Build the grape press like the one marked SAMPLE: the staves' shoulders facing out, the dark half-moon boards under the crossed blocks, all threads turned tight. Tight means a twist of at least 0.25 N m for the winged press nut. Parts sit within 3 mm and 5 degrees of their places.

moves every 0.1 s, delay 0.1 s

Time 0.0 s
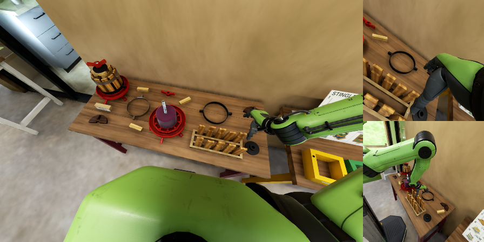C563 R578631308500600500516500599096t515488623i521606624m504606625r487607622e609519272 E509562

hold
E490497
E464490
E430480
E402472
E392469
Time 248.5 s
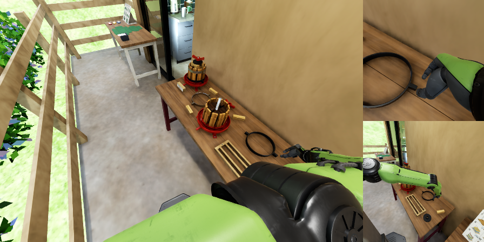C553 R657680319475596514577511563017t515525625i515570625m506543574r490540566e619577260 E477553

R489510508504501497500
R488514509505501497500
R491515507505501498500
R495517503505500498500
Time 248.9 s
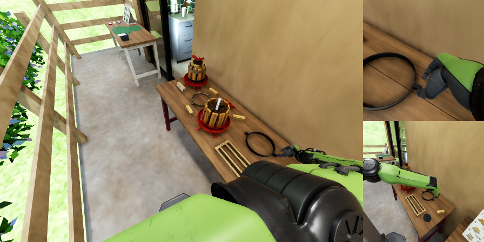C553 R653684322478596519578505563017t515525625i515570625m506543574r490540566e617584257 E477553

R498518501504500498500
R499517500503500498500
R499514500503500499500
R500508500
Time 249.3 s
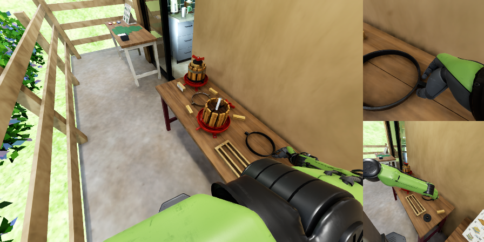C553 R652691323480595524578500563017t515525625i515570625m506543574r490540566e612594255 E477553

R500503500
R500500500500500499500
Rt500505500i499497500
Rt500506500i499496500
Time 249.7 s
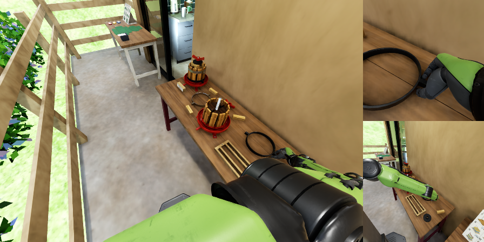C553 R653693322481595525578499563016t515525625i515569625m506543574r490540566e612595255 E477553

Ri500496500
Rt500505500i500495500
Rt500504500i500495500
Rt500505500i500495500
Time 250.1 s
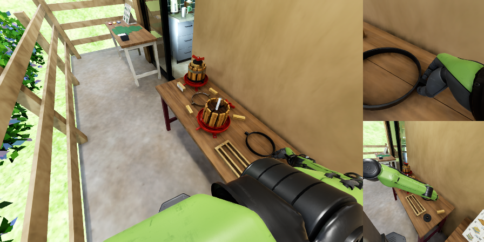C553 R653693322481595525578499563008t515531625i515565625m506543574r490540566e612595255 E477553

Rt500505500i501495500
Rt500505500i501495500
Rt500505500i501495500
Rt500502499i500498499
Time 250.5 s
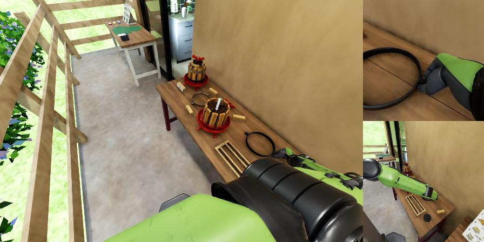C553 R653693322481595525578499563001t515536625i516560626m506543574r490540566e612595255 E477553

Rt501512496i502488496m500500499r500500499
Rt502522491i503479491m501500497r500500497
Rt503528487i505472487
Ri505473487m500500497r500500497
Rm500500497r500500497
